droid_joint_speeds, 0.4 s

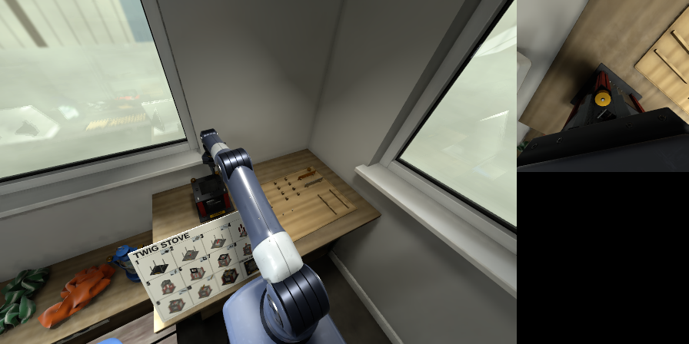R joints -2 74 24 0 82 -143, 731 27 161, 0 0 -100, -57 -82 0, 33. Torso joints 583. Base. Camera 17 118 813, 66 -31 -69, -43 -90 0

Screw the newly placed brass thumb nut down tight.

[0.00, 0.00, 0.00, -0.01, -0.01, 1.13, 1.00, 0.000, 0.000, 0.000, 0.000]
